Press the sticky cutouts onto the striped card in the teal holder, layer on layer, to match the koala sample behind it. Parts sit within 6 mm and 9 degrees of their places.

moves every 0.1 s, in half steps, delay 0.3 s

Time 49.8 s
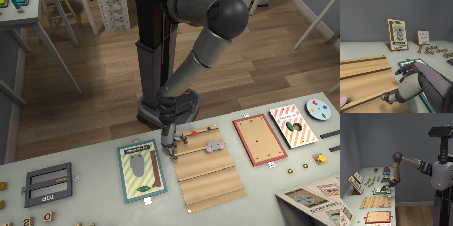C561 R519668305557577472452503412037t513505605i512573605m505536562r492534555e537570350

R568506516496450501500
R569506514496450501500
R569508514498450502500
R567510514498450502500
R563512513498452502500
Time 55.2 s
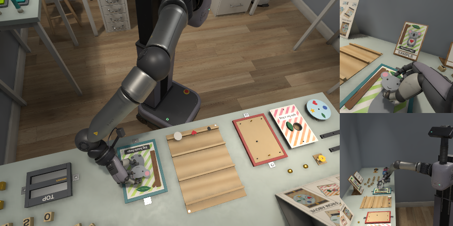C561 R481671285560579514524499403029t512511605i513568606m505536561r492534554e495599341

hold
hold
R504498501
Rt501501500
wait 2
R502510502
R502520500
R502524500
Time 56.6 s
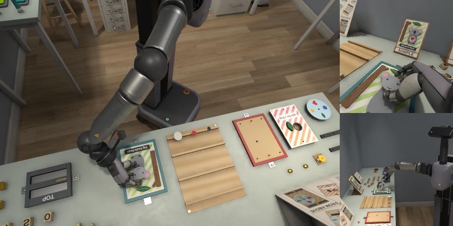C561 R481675285560579514524499403028t513511605i512567606m505536561r492534554e492601342

Rt500497500i500502500
Rt500496500i500504500
Rt500497500
Rm500500501r500500501
hold
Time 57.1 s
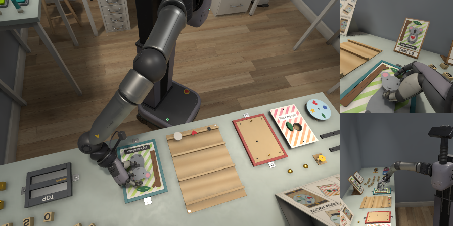C561 R481676285560579514524499403032t513509605i512569606m505536561r492534554e492601342

hold
R502490502506500501500
R501484506510500502500
R495480528516500503500
R489484547517500505500
R489492549
R491502537
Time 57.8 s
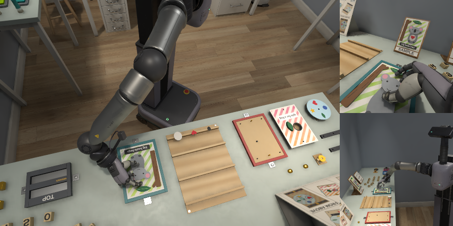C561 R481675285559579517524502403034t513507605i512571606m505536562r492534555e494600342

R496510520
R499514508
hold
R502508502
hold
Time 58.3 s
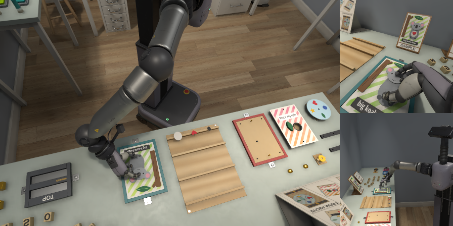C561 R479674292558579522524509403034t513507605i512571606m505536562r492534555e496599341

hold
R502494502
R506484503504500501500t500504500i499496500
R519474509t500512500i499489500
R537468521500500498500i500489500
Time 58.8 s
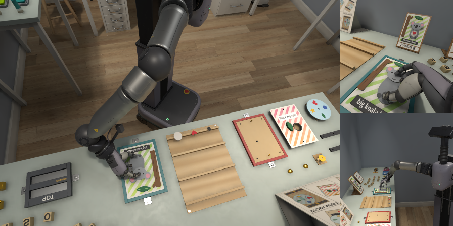C561 R479675293558579521524508403034t513507605i514572606m505536562r492534555e495599341

R566468538496500497500t500501500i500499500
R594472554495500495500t500501500i500499500m500500499r500500499
R613478563495500495500t500501500i500498500m499500500r500499500
R620484567497500493500t500502499i500496499r500500499
R622488569497500493500i500497499m500500499
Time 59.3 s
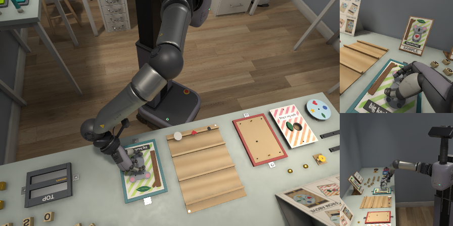C561 R485670296559578521524508403022t513516605i513563606m505536562r492534555e503595340

R620492569497500493500t500502500m500500501r500500501
R620496569497500495500i500499500m501500500r500500501
R620500569497500495500r500500499
R622504569495500493500m500500499r500500499
R620508569t500501500m500500501r500500501
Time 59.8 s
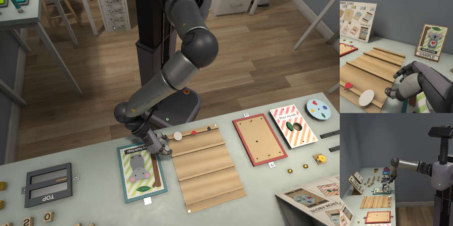C561 R510667310562576518524504403018t513518604i513560605m505536562r492534555e523584342

R616512568495500493500t500502500m499500500r500500501
R607516562497500495500t500501500m500500501
R584520550497500495500t500502500m500501500
R559522535m500500499r500500499
R533518520
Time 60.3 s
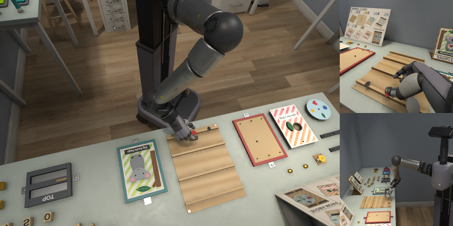C561 R536669324566574515523499403015t513520605i513559605m505536562r492534555e537576348

Rt500499500m500500501r500500501
R505504505r500500501
hold
hold
hold
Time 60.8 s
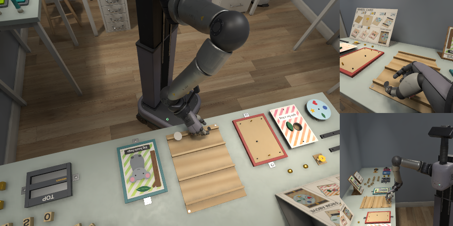C561 R544673329566573514523498403015t513520605i513559605m505536562r492534556e540577349

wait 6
R498500502
hold
hold
hold
R502498500
hold
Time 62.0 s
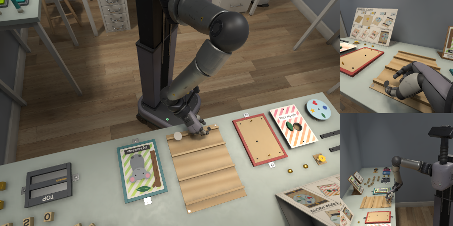C561 R544673329566573515523498403016t513520605i513559605m505536563r492534556e539577348

R510504502498500500500
R525514507
R529522507498500502500
R523522506498500502500
R511514504t500505500i500497500
hold
R500502502t500505500i500497500
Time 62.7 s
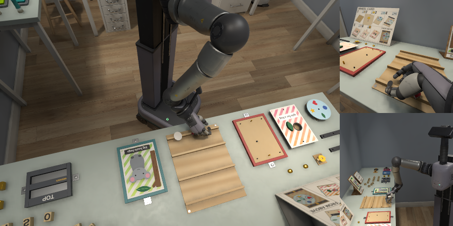C561 R548676329566574514523497403016t513520605i513559605m505536563r492534556e540579348

R500500500500500498500i500497500
Rt499500500i500497500
Rt500501499i499500500
R500498502500500498500t500502499i500501500m500500499r500500499
hold
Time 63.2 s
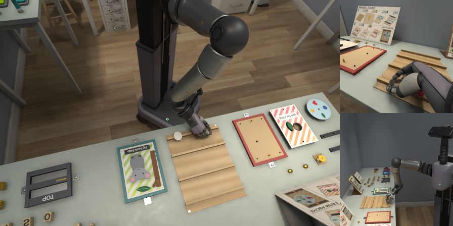C561 R548677329566573514523497403009t513524605i513555605m505536563r492534556e540580348

Rt500502500
Rm500500499r500500499
R502492502
R502482502m500500501r500500501
R494474497m500500501r500500501
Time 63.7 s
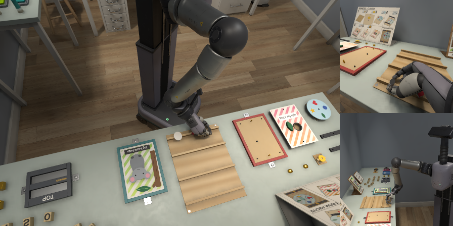C561 R548677329567573514523497403008t513526604i513556605m505537562r492534555e540580348

R482470489m500500499
R456468474m500500501
R429470455t500501500m499500500
R407472440r500500499
R396476434m500500499
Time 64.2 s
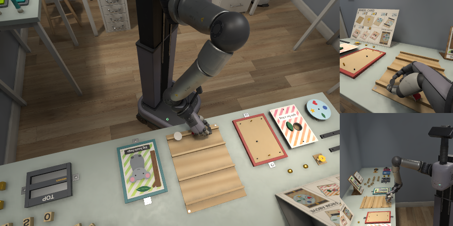C561 R546673328567573514523497403008t513526604i513556605m505537562r492534555e539577349

R392478432
R392482434
R392484432m500500499
R392488432
R392492432
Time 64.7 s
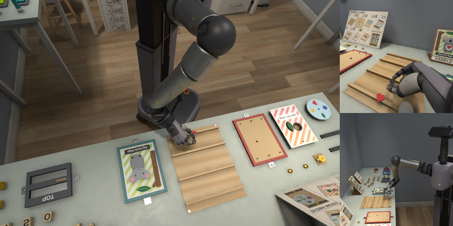C561 R525668314567573514524497403008t513526604i513556605m505537561r492534554e529579344

R392496432
R392498432
R392500432
R396504434
R400508435
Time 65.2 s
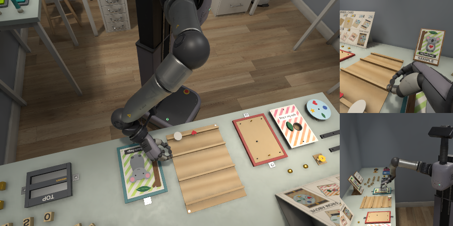C561 R503666299567573514524497403008t513526604i513556605m505537561r492534554e514587340

R414512446
R434516460
R460514474
hold
hold
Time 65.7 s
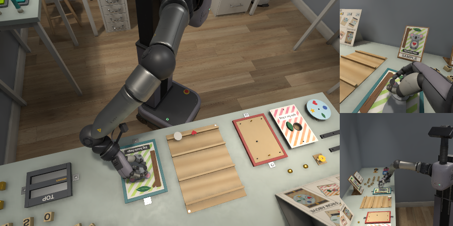C561 R485668288567573515524498403008t513526604i513556605m505537561r492534554e498596341

hold
hold
hold
hold
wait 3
R503508507500496500500
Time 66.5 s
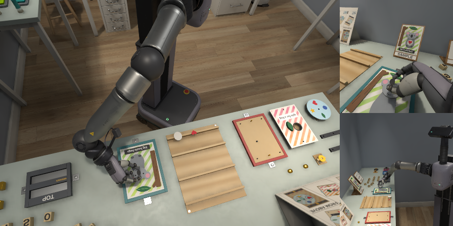C561 R481670285567573514523497403008t513526604i513556605m505537561r492534554e491600342

R501518508500494502500
R499524508500494502500
R499520506
R502512502
R502508502
Rt500499500
Rt499496500i499501500m500500501r500500501
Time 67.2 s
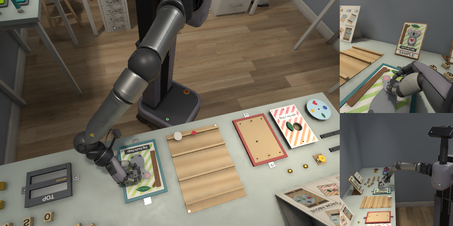C561 R481674286566573516526497404008t513526604i513556605m505537561r492534554e488602343

Rt499494500i499502500m500500502
Rt500495500
hold
R502496502502500500500
R502490502506500501500
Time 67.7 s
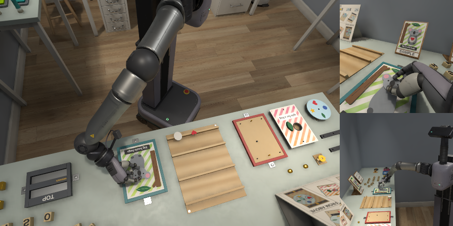C561 R481675286566573516526497404012t512522604i513557605m505537562r492534555e487603344

R501484504510500502500
R499484514513500504500
R496488524515500505500
R495496526513500504500
R496502520
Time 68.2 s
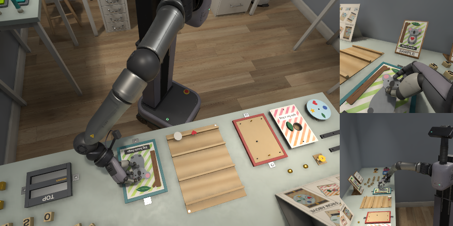C561 R480674286566573518526501404014t513520604i512558605m505537563r492534555e489602343

R498510512
R499514506
hold
hold
R502506502
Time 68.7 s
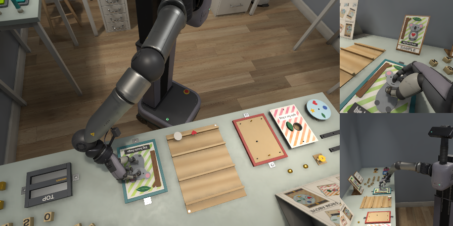C561 R479674290564573523526508404014t513520604i513558605m505537563r492534555e490602343

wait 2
Ri499501501
R501500504
R501490504i498502501
R509480508502504500500t500492500i498511500
R517470517500512500500i498512500
